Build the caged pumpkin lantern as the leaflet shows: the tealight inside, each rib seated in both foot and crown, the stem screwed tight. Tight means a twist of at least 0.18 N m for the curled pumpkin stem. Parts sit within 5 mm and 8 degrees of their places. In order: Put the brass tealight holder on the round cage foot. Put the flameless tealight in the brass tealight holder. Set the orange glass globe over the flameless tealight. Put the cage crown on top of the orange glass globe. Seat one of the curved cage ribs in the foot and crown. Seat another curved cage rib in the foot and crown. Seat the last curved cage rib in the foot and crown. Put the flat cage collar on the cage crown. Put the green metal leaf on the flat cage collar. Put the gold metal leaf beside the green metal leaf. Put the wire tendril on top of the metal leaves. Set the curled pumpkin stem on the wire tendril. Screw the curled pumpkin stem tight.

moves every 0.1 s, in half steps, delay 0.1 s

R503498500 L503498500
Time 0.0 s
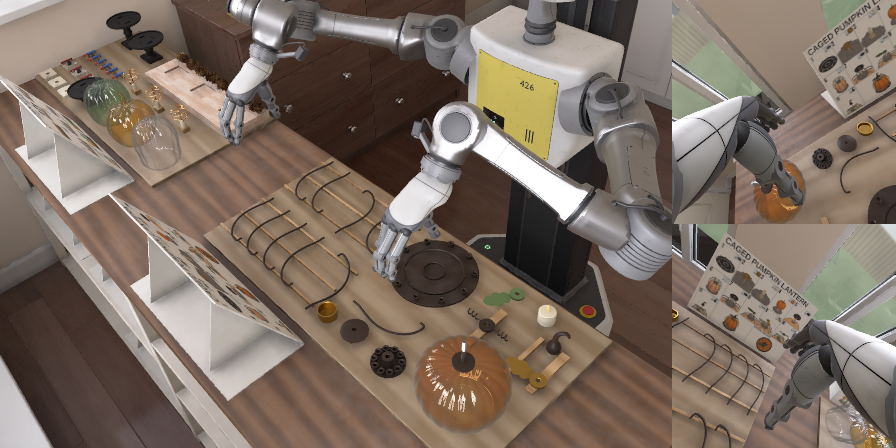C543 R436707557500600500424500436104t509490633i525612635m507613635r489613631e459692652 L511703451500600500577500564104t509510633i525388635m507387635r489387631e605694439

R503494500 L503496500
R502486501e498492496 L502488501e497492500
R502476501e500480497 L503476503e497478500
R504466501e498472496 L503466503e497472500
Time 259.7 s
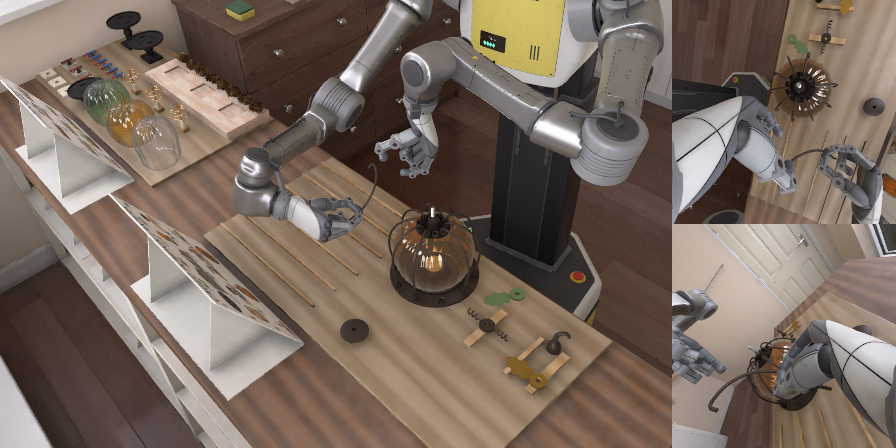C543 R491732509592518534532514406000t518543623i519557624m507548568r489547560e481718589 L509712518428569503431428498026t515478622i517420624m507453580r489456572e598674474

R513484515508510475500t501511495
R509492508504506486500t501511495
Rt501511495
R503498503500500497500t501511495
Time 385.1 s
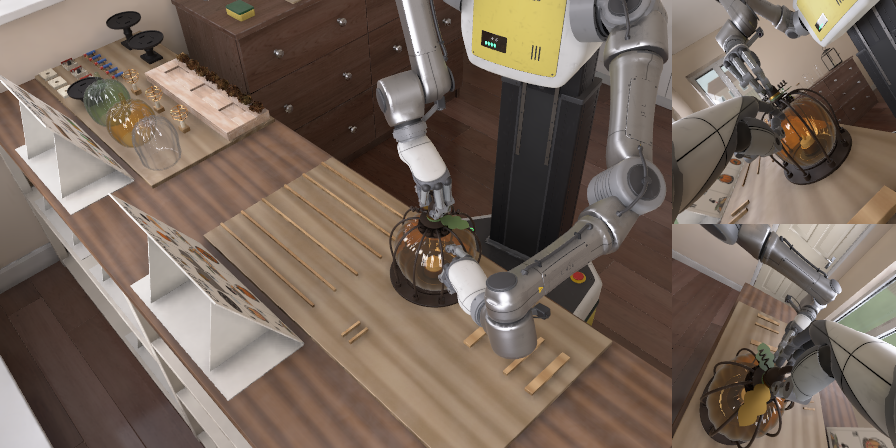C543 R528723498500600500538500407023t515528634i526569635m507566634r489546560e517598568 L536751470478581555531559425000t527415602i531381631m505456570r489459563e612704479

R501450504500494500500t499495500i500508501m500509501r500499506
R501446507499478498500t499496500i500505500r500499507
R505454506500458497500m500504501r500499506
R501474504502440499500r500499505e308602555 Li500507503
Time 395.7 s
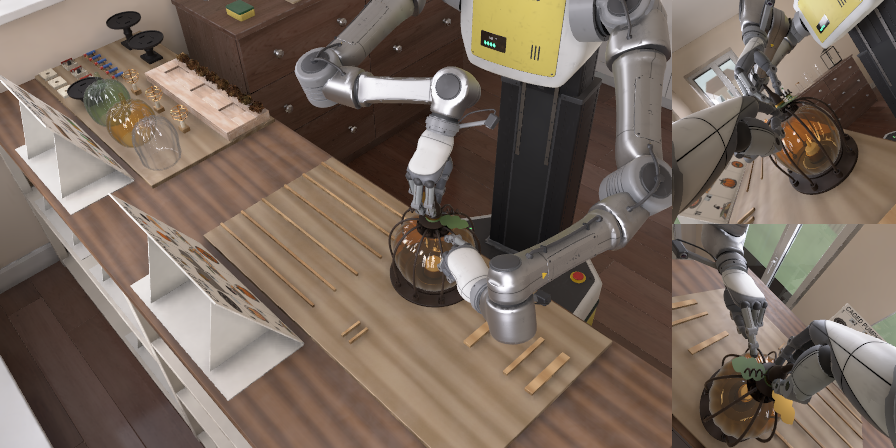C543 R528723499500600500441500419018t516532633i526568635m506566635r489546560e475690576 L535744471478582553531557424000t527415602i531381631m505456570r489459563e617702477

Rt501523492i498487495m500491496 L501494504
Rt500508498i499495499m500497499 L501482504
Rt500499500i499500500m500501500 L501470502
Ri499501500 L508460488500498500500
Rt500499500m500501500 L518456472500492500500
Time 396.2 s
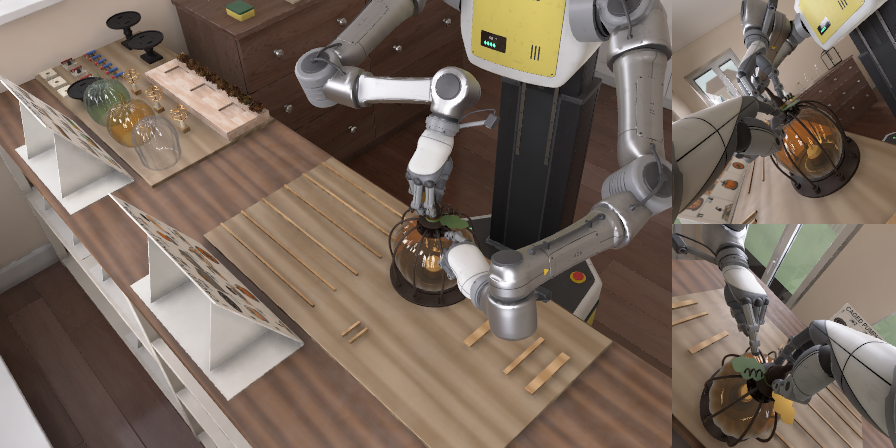C543 R528723500500600500441500419020t515531634i526569636m506567636r489546560e475690576 L536741471478582553531557424000t527415602i531381631m505456570r489459563e618702477

R500498503i500501500 L537464453500480500500
R500494503t500498500i500503500m500503500 L553476442500466500500
R503480503t499494500i500507500m500509500r500499503e496486498 L563492439500454500500
R503464503t499493500r500498506e489458493 L566506442501450502500
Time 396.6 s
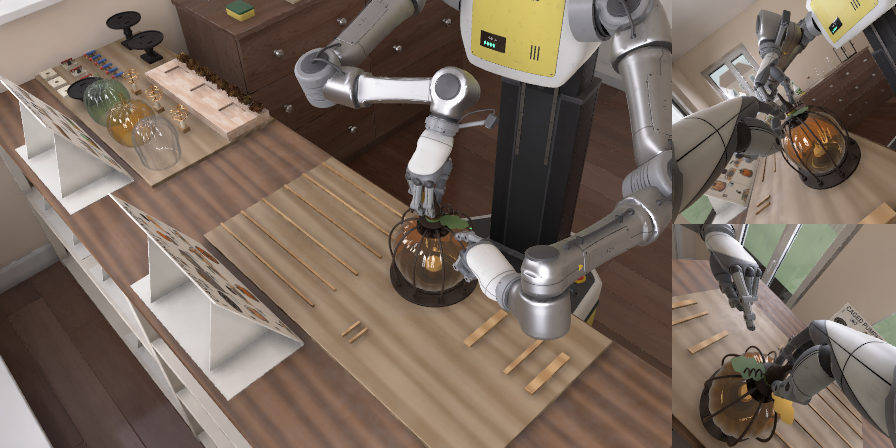C543 R528723500500600500441500419024t515530634i526571636m506569636r489546560e475690576 L543734461471582549542557429000t527415602i531381631m505456570r489459563e629699474

R500446503t499496500i500503500r500497507e482424491 L561512446501452502500e597506510
R495432504t500499500r500498507e482404491 L554514452500456500500
R488434508500496500500r500499505e483422501 L540516466498466501500
R479450512500490500500 L524518482498480501500
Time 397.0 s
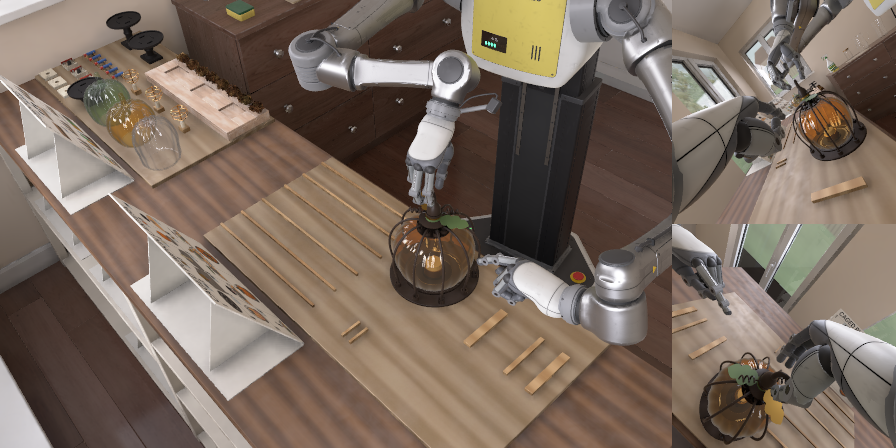C543 R528713500500600500441500419037t514524634i526577636m506577636r489543568e472676575 L555736448456582536564557449000t527415602i531381631m505456570r489459563e651700476

R454476520500482503500 L509512492500492500500
R431500530500474503500r500500501
R419518537500470500500
R416530543500472500500e446534603
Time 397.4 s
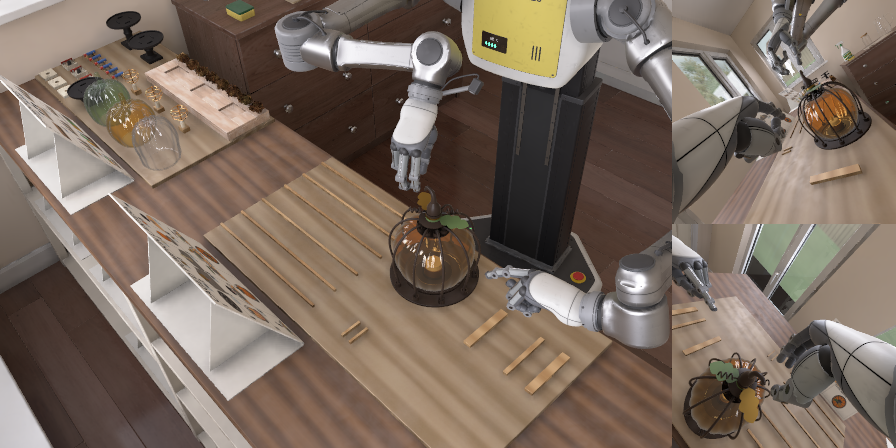C543 R519707503498600500452499412036t514524634i526576636m506577636r489543571e464671584 L558739445453582532569557455000t527415602i531381631m505456570r489459563e656701477

R417538544500476497500
R418544546500480494500
R422550547500482494500
R426552549500482494500
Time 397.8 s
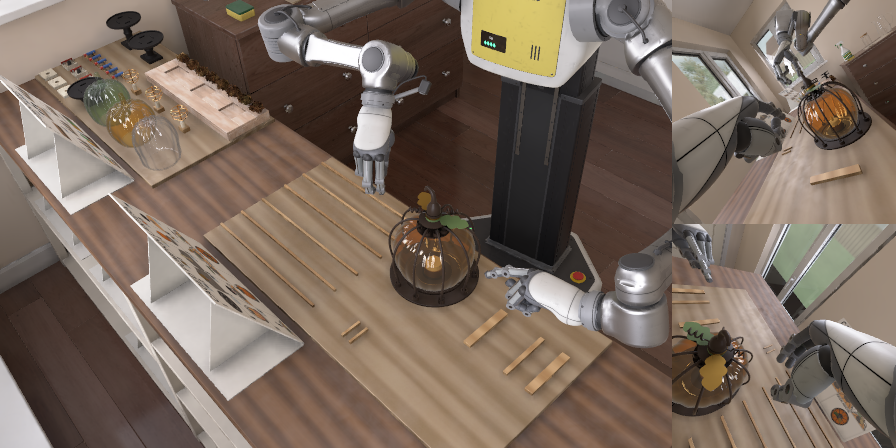C543 R500715512500600500470500405036t514524634i526576636m506577636r489543571e454677607 L558739445453582532568557455000t527415602i531381631m505456570r489459563e656701477

R432556552502480496500
R438560557500478497500
R450560555498478501500e493506579
R462556548497480503500
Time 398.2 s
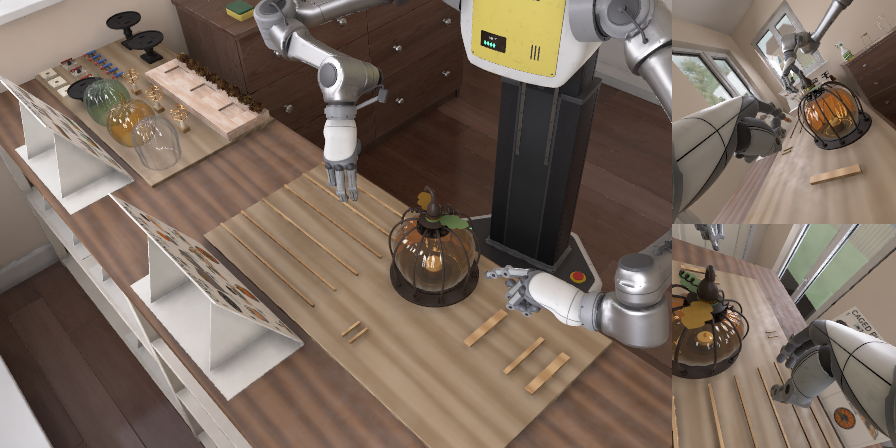C543 R485728523503600501485502401036t514524634i526576636m506577636r489543571e449680628 L558739445453582532568557455000t527415602i531381631m505456570r489459563e656701477

R476544533498486501500
R487534522500492503500
R495516510
R498504504500498500500
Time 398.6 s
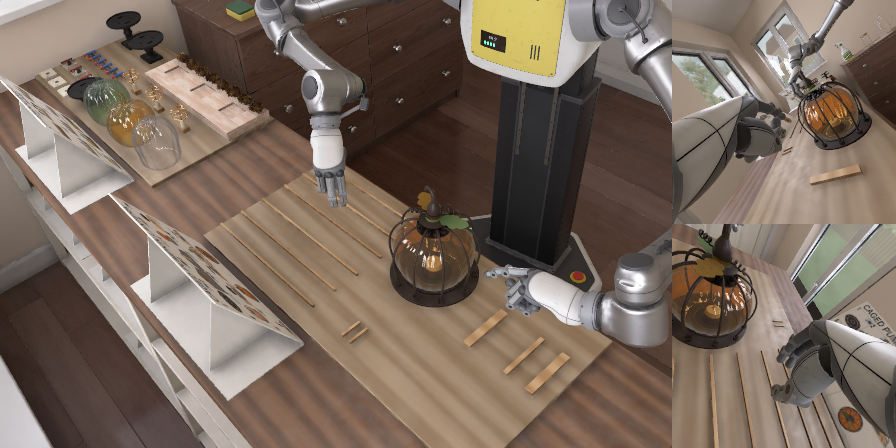C543 R479738530500600500497500400036t514524634i526576636m506577636r489543571e449682639 L558739445453582532569557455000t527415602i531381631m505456570r489459563e656701477

hold
hold
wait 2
R501498502
R503498500
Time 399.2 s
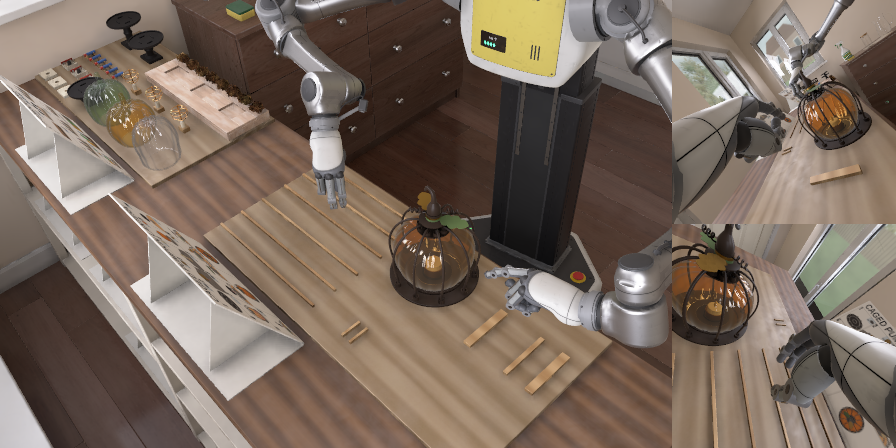C543 R479739530500600500498500400036t514524634i526576636m506577636r489543571e449682640 L558739445453582532568557455000t527415602i531381631m505456570r489459563e656701477

hold
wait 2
Lt499502502
Lt496515515i498502501m500504509r500502505
Lt489546532i496504503m500491540r500501529
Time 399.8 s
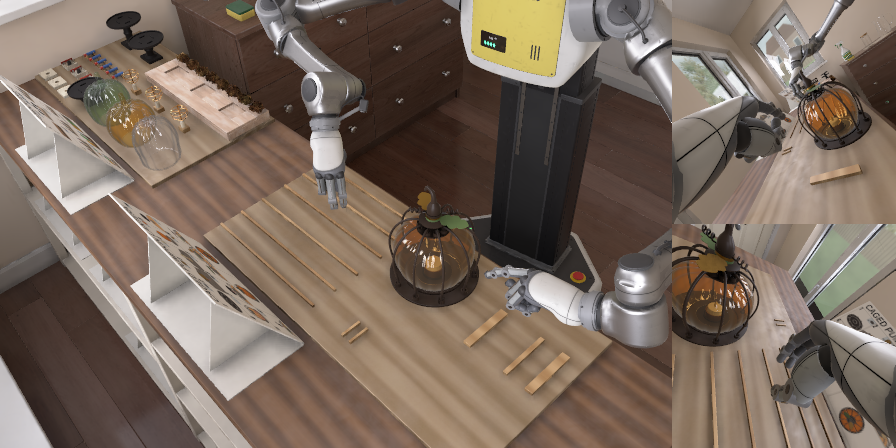C543 R479739530500600500498500400036t514524634i526576636m506577636r489543571e449682639 L558739445453582532568557455000t527415603i531381631m505457571r489460563e656701477

Lt485575531i495505503m501455561r499479559
Lt486573518i496505502m501431554r499442561
Lt491555501m501440526r499434539
Lt496529496r501453511
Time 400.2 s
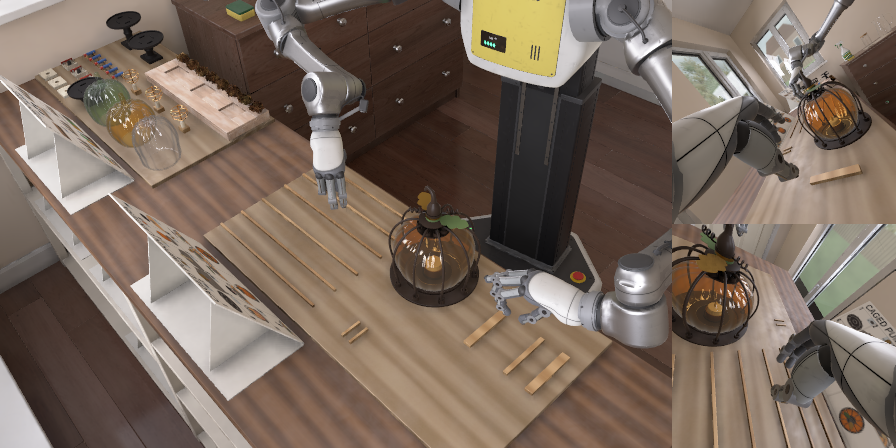C543 R479739530500600500498500400036t514524634i526576636m506577636r489543571e449682639 L558739445453582532568557455076t512490637i526387634m506408635r488427629e656701477

Lm500489499r501478499
Lm500495500r500487498
Lm500497500r500491499
hold
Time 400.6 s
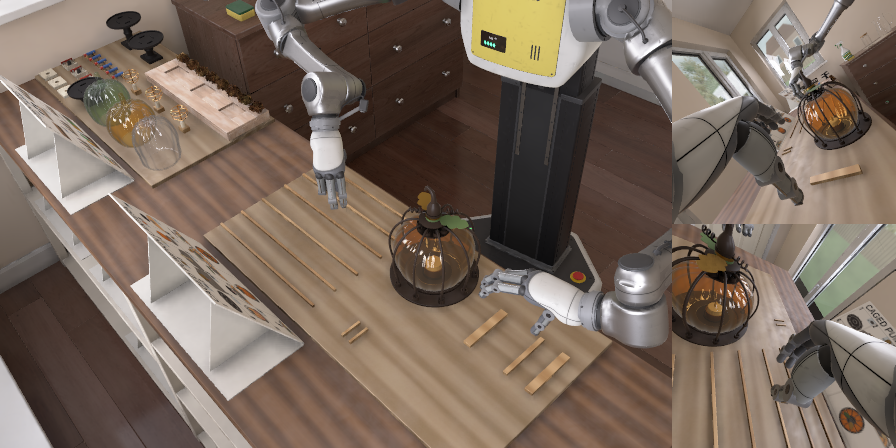C543 R479739530500600500498500400036t514524634i526576636m506577636r489543571e449682639 L558739445453582532568557455104t509510633i525388634m506388635r489390631e656701477

hold
hold
hold
hold
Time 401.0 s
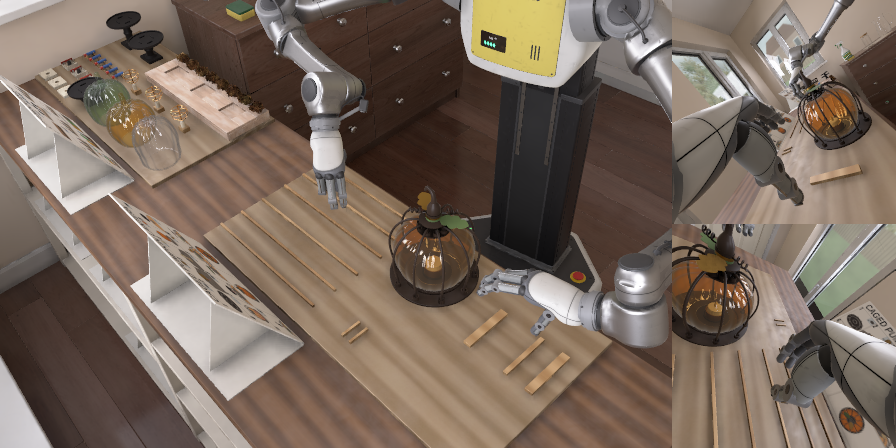C543 R479739530500600500498500400036t514524634i526576636m506577636r489543571e449682639 L558739445453582532568557455104t509510633i525388634m506387635r489387631e656701477

hold
hold
hold
hold
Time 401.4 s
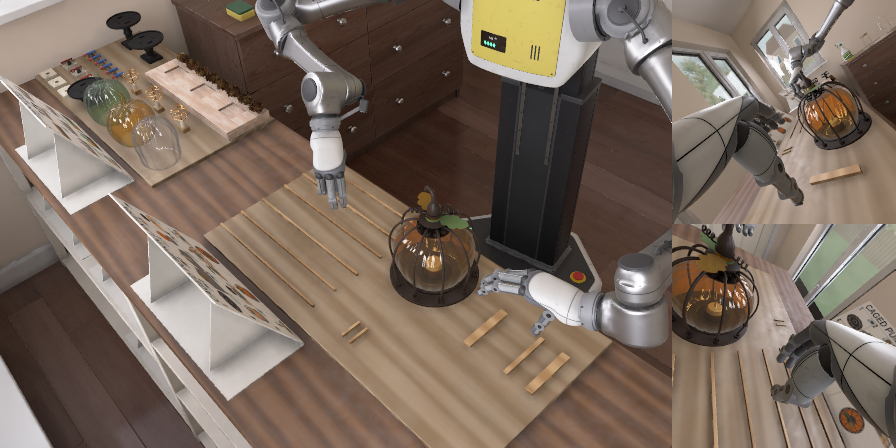C543 R479739530500600500498500400036t514524634i526576636m506577636r489543571e449682639 L558739445453582532568557455104t509510633i525388634m506387635r489387631e656701477

done
